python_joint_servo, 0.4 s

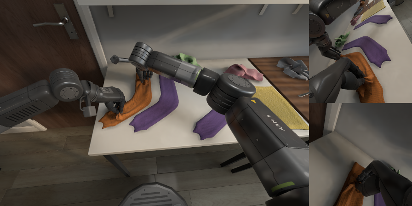R joints 89 7 -78 67 -138 78 -115, 667 8 29, 1 0 -100, 100 -8 1, 0, tips 16 35 124, 21 49 125, 4 47 125, -12 47 122, -28 49 109. L joints 79 50 -71 115 77 -60 3, 474 111 28, 0 0 -100, -52 86 0, 0, tips 14 -40 125, 22 -51 126, 4 -50 125, -12 -47 122, -27 -49 109. Torso joints 174. Base. Head -5 42. Camera 165 -6 466, 61 -7 -79, -9 -100 2
right.servo_j([1.549, 0.127, -1.362, 1.176, -2.413, 1.366, -2.008])
right.gripper.move(0.000)
right.move_thumb(0.016, 0.035, 0.124)
right.move_index(0.021, 0.049, 0.125)
right.move_middle(0.004, 0.047, 0.125)
right.move_ring(-0.012, 0.047, 0.122)
right.move_little(-0.028, 0.049, 0.109)
left.servo_j([1.379, 0.879, -1.246, 2.009, 1.338, -1.054, 0.060])
left.gripper.move(0.000)
left.move_thumb(0.014, -0.040, 0.125)
left.move_index(0.022, -0.051, 0.126)
left.move_middle(0.004, -0.050, 0.125)
left.move_ring(-0.012, -0.047, 0.122)
left.move_little(-0.027, -0.049, 0.109)
torso.move(0.174)
base.move(0.000, 0.000, 0.000)
head.move(-0.087, 0.732)

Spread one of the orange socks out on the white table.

right.move_thumb(0.019, 0.064, 0.112)
right.move_index(0.019, 0.031, 0.117)
right.move_middle(0.005, 0.040, 0.121)
left.servo_j([1.380, 0.878, -1.246, 2.009, 1.337, -1.054, 0.061])
left.move_thumb(0.019, -0.071, 0.110)
left.move_index(0.019, -0.032, 0.117)
left.move_middle(0.005, -0.041, 0.121)
